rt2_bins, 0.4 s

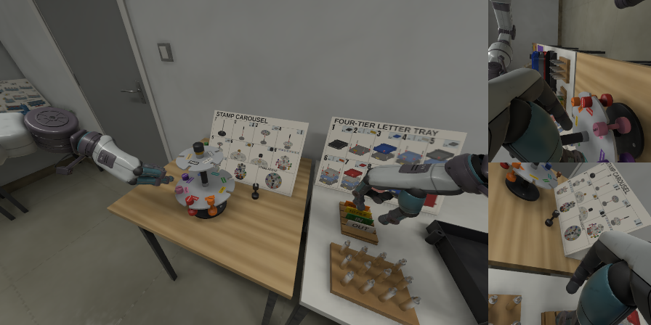R 621 -163 168, 10 -5 -99, 50 87 1, 16, tips 21 33 153, 23 83 154, 9 55 93. L 524 415 180, 72 -26 -64, 35 94 2, 19, tips 21 -30 154, 22 -85 155, 8 -54 93. Base. Head 22 35. Camera 256 33 499, 76 31 -57, 38 -92 0

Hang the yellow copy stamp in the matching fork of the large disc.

0 128 128 128 128 128 128 221 128 128 128 128 128 128 128 128 128 179 179 120 133 146 174 214 128 128 128 128 128 128 128 128 128 128 128 128 128 128
